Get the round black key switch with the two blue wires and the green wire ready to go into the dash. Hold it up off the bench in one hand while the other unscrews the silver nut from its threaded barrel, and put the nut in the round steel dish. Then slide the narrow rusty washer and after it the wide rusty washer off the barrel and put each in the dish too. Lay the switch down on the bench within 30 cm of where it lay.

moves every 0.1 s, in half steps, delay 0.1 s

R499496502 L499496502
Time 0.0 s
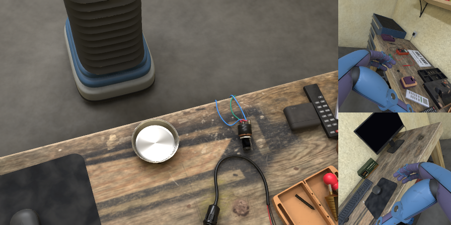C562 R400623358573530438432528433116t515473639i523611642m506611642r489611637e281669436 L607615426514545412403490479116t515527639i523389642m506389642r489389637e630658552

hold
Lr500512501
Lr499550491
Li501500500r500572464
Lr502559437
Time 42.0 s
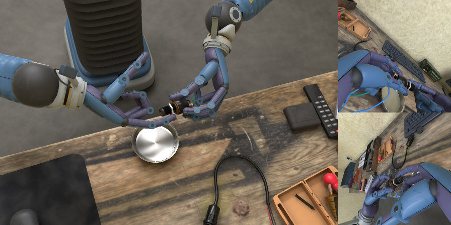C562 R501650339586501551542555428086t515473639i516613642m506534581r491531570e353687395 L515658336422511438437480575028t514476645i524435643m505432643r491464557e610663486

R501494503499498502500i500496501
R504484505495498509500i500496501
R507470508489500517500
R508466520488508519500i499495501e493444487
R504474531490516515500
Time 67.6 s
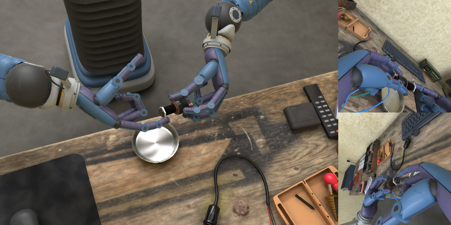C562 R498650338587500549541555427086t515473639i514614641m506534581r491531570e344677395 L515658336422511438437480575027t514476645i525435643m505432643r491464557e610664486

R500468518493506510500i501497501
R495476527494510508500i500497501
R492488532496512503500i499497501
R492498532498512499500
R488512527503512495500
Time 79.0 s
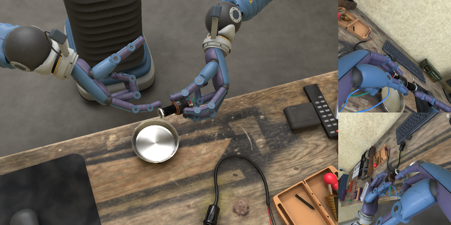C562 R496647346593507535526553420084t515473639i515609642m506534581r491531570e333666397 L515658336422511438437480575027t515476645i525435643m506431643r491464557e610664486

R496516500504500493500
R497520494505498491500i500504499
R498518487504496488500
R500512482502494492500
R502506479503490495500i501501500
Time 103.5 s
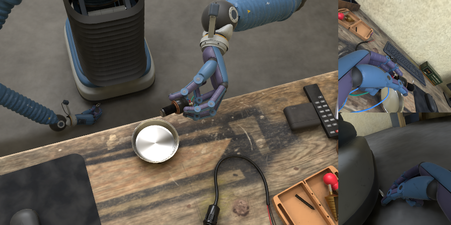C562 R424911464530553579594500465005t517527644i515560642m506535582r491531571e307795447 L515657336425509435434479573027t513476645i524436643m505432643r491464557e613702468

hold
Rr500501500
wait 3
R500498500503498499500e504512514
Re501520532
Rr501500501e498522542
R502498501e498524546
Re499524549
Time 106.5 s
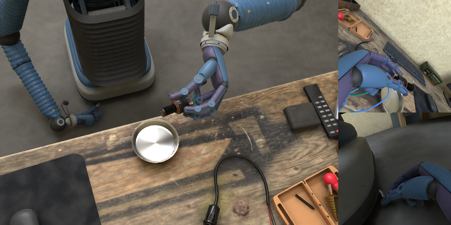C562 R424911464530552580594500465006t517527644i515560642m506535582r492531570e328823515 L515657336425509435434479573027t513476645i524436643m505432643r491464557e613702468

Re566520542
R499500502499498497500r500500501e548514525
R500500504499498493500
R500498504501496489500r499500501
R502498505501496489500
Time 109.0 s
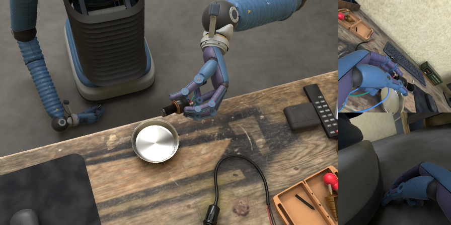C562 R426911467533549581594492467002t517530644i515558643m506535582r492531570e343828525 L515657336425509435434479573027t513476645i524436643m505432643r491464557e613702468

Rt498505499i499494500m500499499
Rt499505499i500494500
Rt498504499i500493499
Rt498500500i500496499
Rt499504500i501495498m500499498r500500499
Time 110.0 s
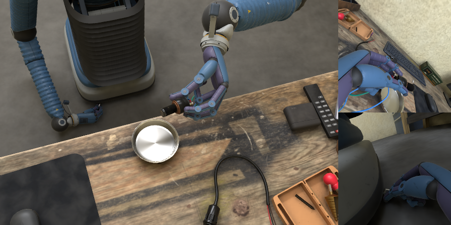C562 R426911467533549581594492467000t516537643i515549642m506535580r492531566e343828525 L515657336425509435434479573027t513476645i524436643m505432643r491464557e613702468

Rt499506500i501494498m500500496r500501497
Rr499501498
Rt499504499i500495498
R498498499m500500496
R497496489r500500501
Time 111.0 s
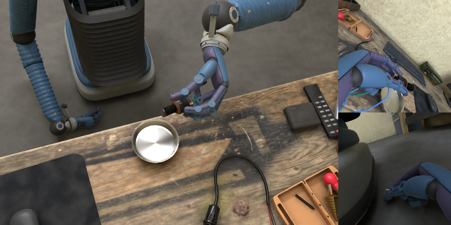C562 R425909461533549581594492467000t516538643i515549642m506536577r491533563e342828519 L515657336425509435434479573027t513476645i524436643m505432643r491464557e613702468

R491462457
R489464460
R493468467
R495472470
R496478478
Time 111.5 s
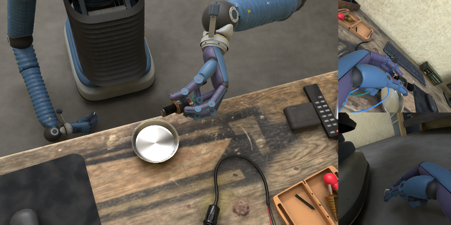C562 R422901449532549581594492467000t516538643i515549642m506536576r491533563e340828513 L515657336425509435434479573027t513476645i524436643m505432643r491464557e613702468

R495484484
R497490492
hold
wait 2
R500496500 L499498502
R501490498e490490488 L499500502
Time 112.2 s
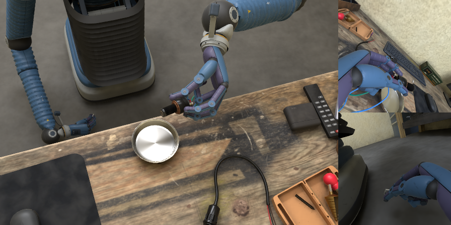C562 R422897444533549581594492467000t516538643i515549642m506536576r491533563e339828511 L515657336425509435434479573027t513476645i524436643m505432643r491464557e613702468

R499484497e479480480
R499480497e478472477 Le499492506
R500480500e482470479 L498502499t501468496m501521491e499492506
R501476498498500499500e482466479 Le498490508
R501470498e483462480 Le497486510
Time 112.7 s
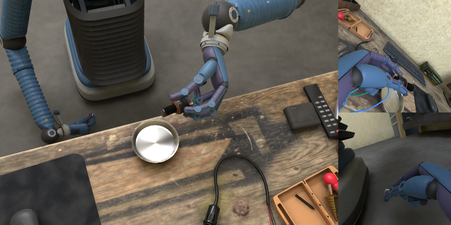C562 R422893443532549581594492467000t516538643i515549642m506536576r491533563e334823507 L515658336425509435434480573027t513476645i524436643m505431643r491464557e613700470

R500466500e485458481 L499500502e498484512
R500464500e486454479 Lt505468497m499522490e498480512
R497462501e486450479 Le497480514
R500460500e490448481 Le497478514
R500458500e490446481 Le497476514
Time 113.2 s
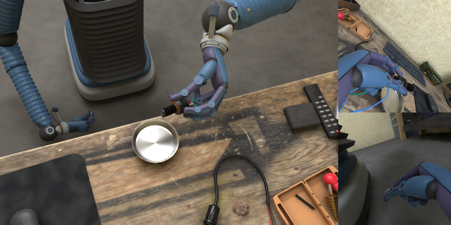C562 R422884443533550580594491467000t516538643i515549642m506536576r491533563e329811502 L515658336425509435434480573027t512476645i524436643m506431643r491464557e613694473

R499456502e490446481 Le495476513
R499454502e490444481 Le495478513
R501454503e491444482 Le495476513
R499454502e491444482 Le495476513
R499454502e491446482 Le493478512
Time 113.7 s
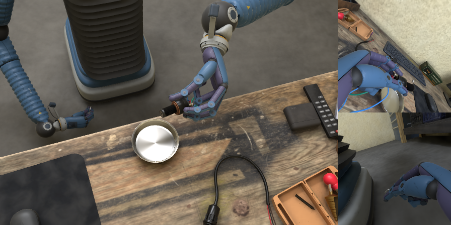C562 R422873443533550580594491467000t516538643i515549642m506536576r491533563e325795498 L515658336425509435434480573027t513476645i524436643m505431643r491464557e612686478

R499454502e491446482 L501498503e493478512
R499454502e493446483 Le493478512
R499454502e495446484 Le493476510
R499458502e498448483 Lt505468496m500522490e493476510
R499462502e499450484 L499496502e491476509
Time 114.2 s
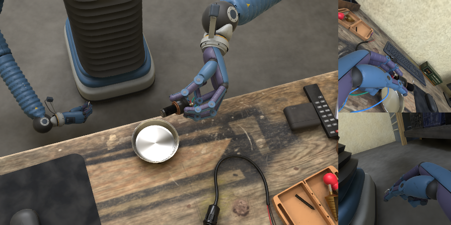C562 R422861443533550580594491467000t516538643i515549642m506536576r491533563e322780494 L515658336425509435434480573027t513476645i524436643m505431643r491464557e611679482

R498464504e499450484 Le491476509
R499464502e502450483 Le491476509
R499468502e499456484 L499496502e492480507
R499472502e497464485 Le494486503
R500476504502500501500e497472485 L499498502e495492502
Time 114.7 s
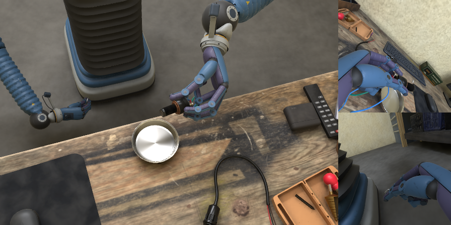C562 R422852443533550580594491467000t516538643i515549642m506536576r491533563e321766490 L515657336425509435434480573028t514476645i524435643m506431643r491464557e609672485

R499478502e497474485 Le495492502
R499482502e497478485 L498492504
R499486502e495482484 L498492504
Re495488484
R500494500
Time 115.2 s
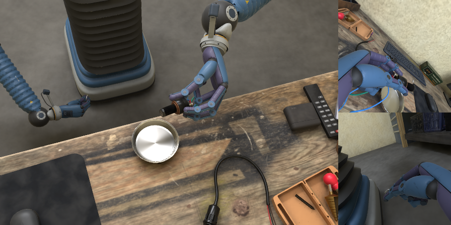C562 R422848444532549581594492467000t516538643i515549642m506536576r491533563e319759487 L515658336425509435434479573028t514476645i524435643m506431643r491464557e608670486

hold
hold
hold
hold
R506480485496504498500
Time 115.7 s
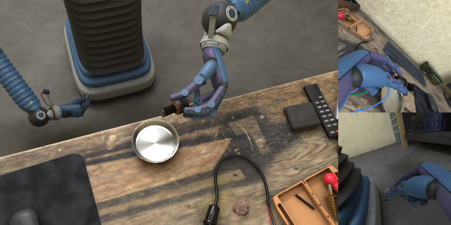C562 R422847444532549581594492467000t516538643i515549642m506536576r491533563e318758486 L515658336425509435434479573028t514476645i524435643m506431643r491464557e608670486

R512460468495510497500
R517440450491518495500
R522428437488522493500
R526422430486524493500
R527422431486524493500t499505500i501494498
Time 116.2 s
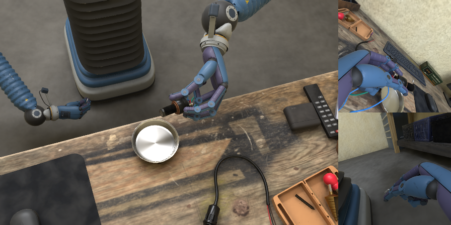C562 R426837434543553573589486457000t516538643i515549642m506536576r491533563e314756486 L515658336425509435434479573028t514476645i524435643m506431643r491464557e608670486

R525420432488526493500t499506499i501493497m500500496
R524418433488526493500t499507499i501492497r500501499
R524416438489526494500t499508499r500501498e495498504
R524412441491524495500t499508499i501491496m500500496r500501497
R523408447495524497500r500501497
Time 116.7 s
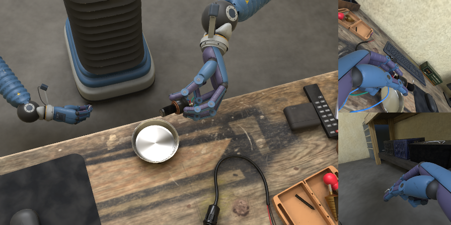C562 R434816414561558555577476440000t516538643i515549643m506536575r491534562e310753487 L515658336425509435434479573028t514476645i524435643m506431643r491464557e608670486

R519404451496524498500t499506499i501493497
R518402453496526498500t499507499i502492497e480482487
R521402452496526498500t499504500i501495498m500500496r500499501
R520404454498524499500r500499503
R519408456498524499500m501499497
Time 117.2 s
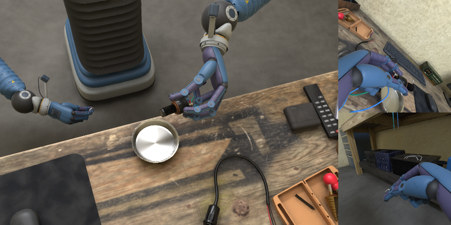C562 R439794401571559539563473427000t516538643i515549643m506536575r491535559e304748483 L515658336425509435434479573028t514476645i524435643m506431643r491464557e608670486

R512430468499518497500r500499502
R514452482497510496500m500499498r500499502e486472463 L501496503
R513464489498506499500e464426422
R507468488500506500500e452388393
R499470484500508500500m500500499e460386400
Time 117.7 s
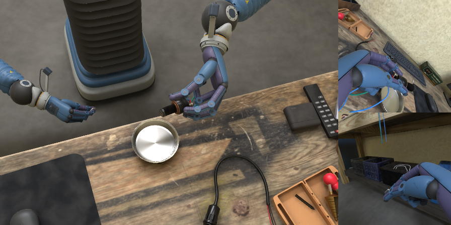C562 R445775391577558526550471418000t516537643i515549643m506535574r491533563e296735469 L515658336425509435434479573028t514476645i524435643m506431643r491464557e609670486

R502472488500508500500e477406415
R504470488499508502500e487416425
R505468491499506502500e493418431
R505466491499506502500
R504468493499506502500
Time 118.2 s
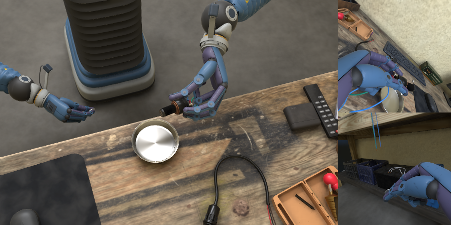C562 R445768387579558521544471415000t516537643i515549643m506535574r491533563e289707446 L514657336425509435434479573028t514476645i524435643m506431643r491464557e609670486

R503466490499506502500
R503466490501506503500
R505466491502506501500
R506460489499506502500e505460473
R505446487500510504500e506450471 Lt502468497m500523490
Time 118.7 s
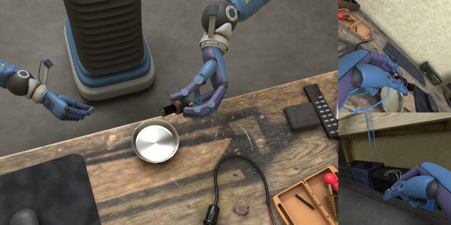C562 R446760384579559516539471413000t516537643i515549643m506535574r491533563e289690434 L515657336425509435434479573028t514476645i524435643m506431643r491464557e609670486

R507432483500512504500
R508424481502514505500e505442473
R507410479502518505500e502444479
R509398475502520505500e501442480
R509390473503520508500t499505499i501494498e508436477
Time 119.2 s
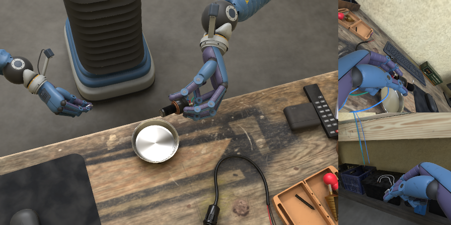C562 R447742378578562506529473408000t516537643i515549643m506535574r491533563e289674428 L515658336425509435434479573027t513476645i524436643m506431643r491464557e609670486

R509390473503520508500t499506499m500500498e513436475
R509392473503520508500t499507499i501493497m500500497r500501499e516434474
R510392472503520508500m500500496r500501498e518434474
R511390470505520512500e525428470
R510392469507520517500t499505500i501495498e530422468 Lt504468496m500523489
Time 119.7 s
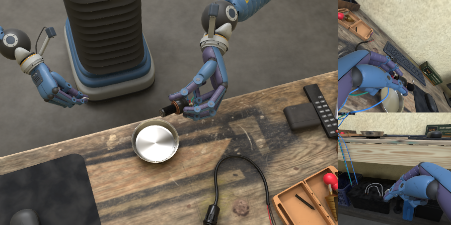C562 R449714369574567493512477404000t516538643i515549643m506536573r491534562e291656423 L515657336425509435434479573027t513476645i524436643m506431643r491464557e609670486

R512388468508518520500i501494498m501500498r500500501e540420467
R512388468507518522500t499506499e544414467
R510390467507520522500t499507499i501493497e549414467
R511394465509520523500t499508499i501492496m500500497r500500499e553420469 Le499506497
R511390465509518521500t499508499i501491496m500500496r500500498e555422472
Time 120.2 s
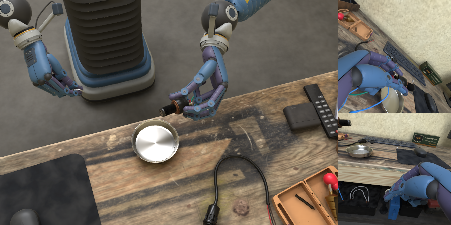C562 R451686359559579486498484401000t517538643i515549643m507535573r491534563e300634416 L515658336425509435434479573028t514476645i524435643m506431643r491464557e609670486

R510396467508518520500t499509499i501490496r500501497e556428475
R509416475505514516500t499508499i501491497e549442480
R507442486505510512500t499507499i502492497m500500496e537460486
R504468493t499505500i501494498e523480491
R501488498499502502500m500500498r500499502
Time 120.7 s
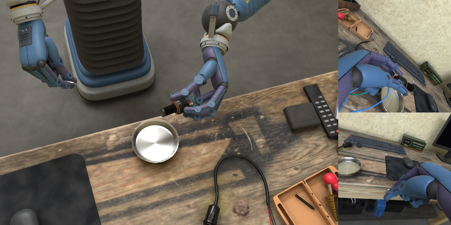C562 R453664351544589485486490401000t517538643i515549643m507536572r491535559e311617411 L515658336425509435434479573028t514476645i524435643m506431643r491464557e609670486

Rm501500500r500499503
Rr500499503
hold
Rm499500500
hold
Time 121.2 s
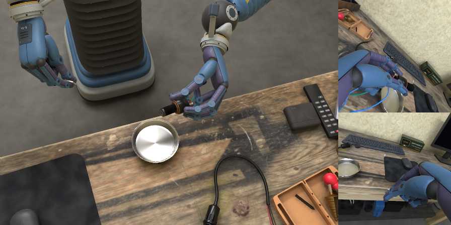C562 R453662351543589484485490402000t517538644i515549643m507535572r491534563e312616411 L515657336425509435434479573028t514476645i524435643m506431643r491464557e609670486

hold
R519498485501502503500m501500500
R540498467t499505499
R563498449502504505500e579488458
R574498437502506505500e596480455
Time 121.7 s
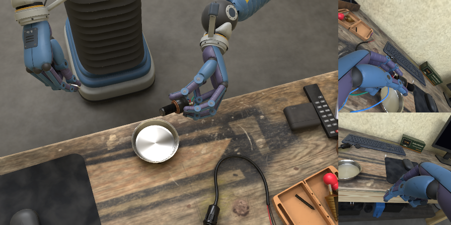C562 R457663347542590485485490402000t516538643i515549643m507535573r491534563e317615408 L515657336425509435434480573028t514476645i524435643m506431643r491464557e609670486

R580496434502506505500
R578500433502506505500t499506499
R578502433501506507500t499507499i502493497m500500499e611498461
R579506440500506504500t499508499i502492496m500501498r500500499e611502465
R579516453499504502500t499508499i501491496m500501497r500501498e601508472
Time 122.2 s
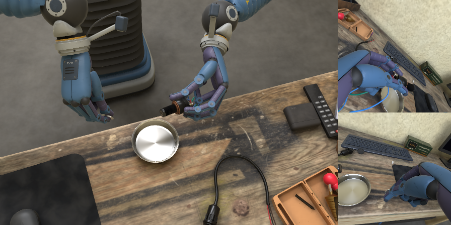C562 R475664331536592485481492402000t517538643i515549643m507535573r491534563e344612397 L515658336425509435434479573028t514476645i524435643m506431643r491464557e609670486

R574530467t499509499i501490496m500500496r500501497
R562536476m500500496r500501497
R551536484
R534536491t499508499i501491496m500500496
R522536498t499505500i501494498m500501498e532524490
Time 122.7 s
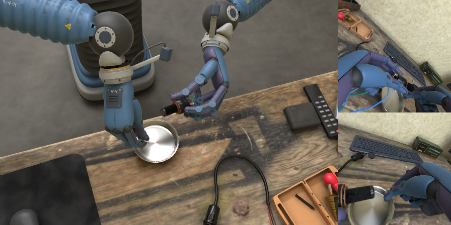C562 R496672320534593485479492403000t517538643i515549643m506536570r491535559e365615392 L515657336425509435434479573028t514476645i524435643m506431643r491464557e609670486

R510530503m500500499r500499502e519516494
R504520505m500500501r500499503
R501510503m500500501r500499503
Rm501500501r500499502
hold
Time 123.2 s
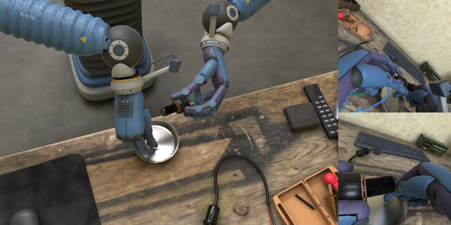C562 R500680319534593484479492403000t517538644i515549643m506535571r491534562e369618390 L515657336425509435434479573028t514476645i524435643m506431643r491464557e609669486

Rm500500501r500500501
hold
hold
R495496502
R495494502
hold
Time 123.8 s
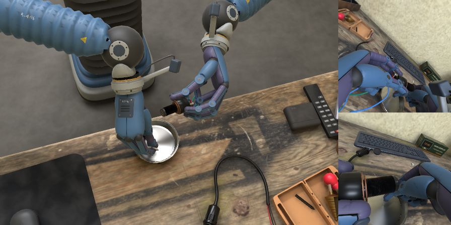C562 R500680319534593484479492403000t517538644i515549643m506535572r491533563e369619390 L515657336425509435434479573028t514476645i524435643m506431643r491464557e609669486

hold
hold
R497500505
R498504508
hold
R498500504
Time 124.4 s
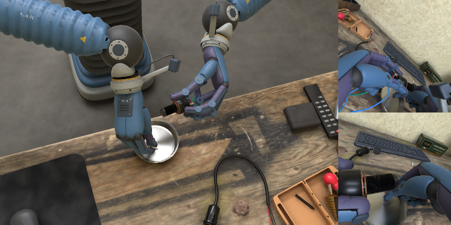C562 R499680320534593484479491403000t517538644i515549643m506535572r491534563e368619390 L515657336425509435434479573028t514476645i524435643m506431643r491464557e609669486

hold
hold
hold
Rt498503500i500495498m500500501r500499501 Lt504467497i497516494
Rt498495500i500502498m500500503r500499503
Rt498487501i500509499m500501505r500498506
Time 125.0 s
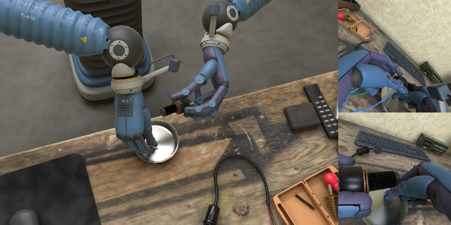C562 R499681320534593484479491403000t517538644i515549643m506535572r491533563e368619390 L515657336425509435434479573027t514476645i524435643m506431643r491464557e609669486

Rt499484501i500512500m500501505r500499506
Rm500501504
Ri500504500m500500503
Rt498497500m500500503
hold
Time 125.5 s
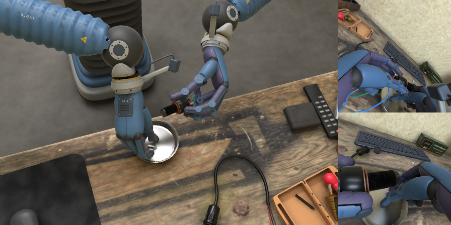C562 R499681320534593484479492403010t516523645i515562642m506534577r491532570e368619390 L515657336425509435434479573027t514476646i524436642m506432643r491464557e609669486

hold
hold
R496488503
R495480502
R495474502t499499499m500501503
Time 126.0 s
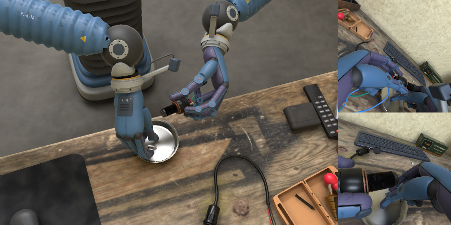C562 R499680320534593484479492403011t516522645i515562642m506534578r491532570e368619390 L515658336425509435434479573027t514476646i524436642m506432643r491464557e609669486

R496474500
R496478500
R496484500
R497488501
Rt499498499
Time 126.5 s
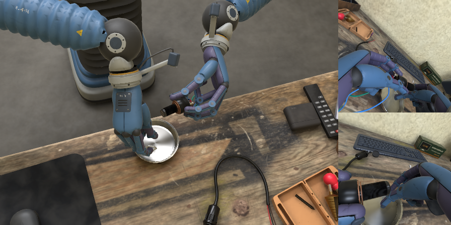C562 R499675320534593484479492403010t516523644i515562642m506534580r491532570e367617391 L515657336425509435434479573027t514476646i524436642m506432643r491464557e609669486

hold
hold
R497500501492500503500e512498499
R496502498482500504500
R497504496479500505500
R497500496480500503500
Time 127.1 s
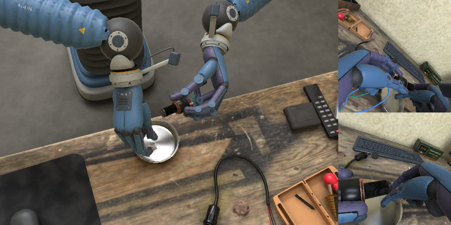C562 R499676319533592479479485403009t516524644i515562642m506534580r491532570e368616391 L515658336425509435434479573027t514476646i524436642m506432643r491464557e609670486

R497500494
R496500491
R496498491
R495496493m500500502
R496496495
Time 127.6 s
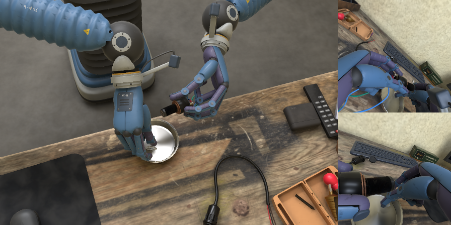C562 R498676317531590471479477405009t516524644i515562642m506534580r491532570e368616391 L515657336425509435434479573027t514476646i524436642m506432643r491464557e609670486

Lt502467496i497515495
hold
hold
hold
R492476498t499496498e501490503
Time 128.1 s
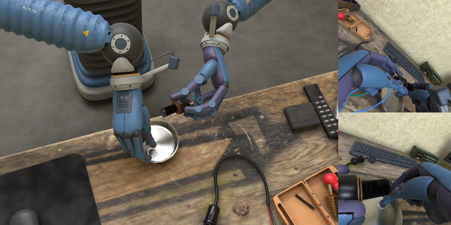C562 R498676316531590471479477405009t516524644i515562642m506534581r491532570e368617391 L515657336425509435434479573027t513476646i524436642m506432643r491464557e609670486

R485454494502498496500t499492498i500503500
R471440491507496486500t499488498i500507500
R456446488512494477500t499487498i500507500
R448450484517492473500e430516508
R449454485518490471500
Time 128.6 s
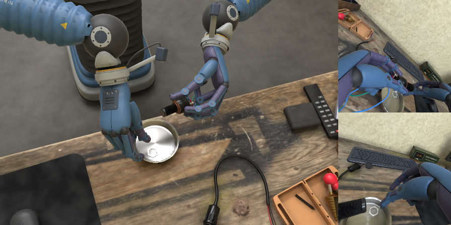C562 R493666314540588476480483404016t517520644i515568642m506534581r491532570e359615392 L515657336425509435434479573027t513476646i524436642m506432643r491464557e609670486

R456458486519490469500
R460468486519492469500
R465474484518492471500
R470478484516492470500e467536503
R474482484516490470500e471534503
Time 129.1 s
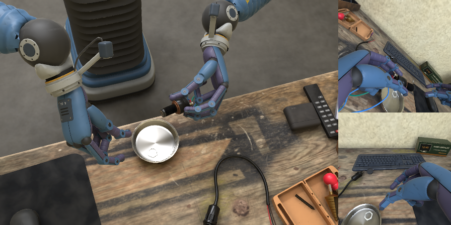C562 R483656311564577495486504401018t517518644i515570642m506534582r491532570e343622395 L515658336425509435434479573027t513476646i524436642m506432643r491464557e609670486

R474484484518490471500
R474480484518492471500
R474488484518492471500t499494499
R476486485516492470500t498494499
R476484485516492470500
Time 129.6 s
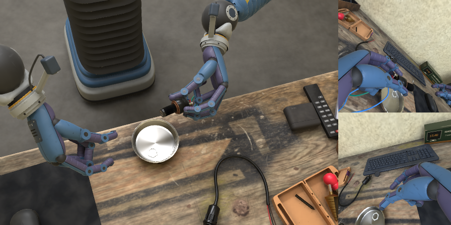C562 R478652307582556511498523403019t517518644i515570642m506534582r491532570e334631396 L515657336425509435434479573027t513476646i524436642m506432643r491464557e609670486

R478486486518490471500m500501500
R480486487517492473500
R483488489513494475500
R486488493510494481500e506538497
R489492494507496486500m501500499
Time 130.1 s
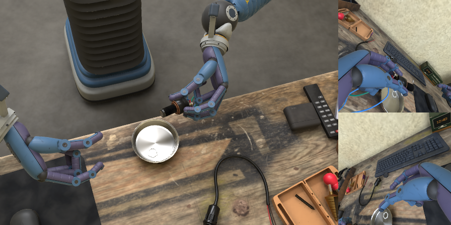C562 R473648303592531524513535407022t516516644i515570642m506534582r491532570e332645396 L515657336425509435434479573027t513476646i524436642m506432643r491464557e609670486

R494492499506498489500t499497500
R497494501 Lt504467496m500522490
hold
hold
hold
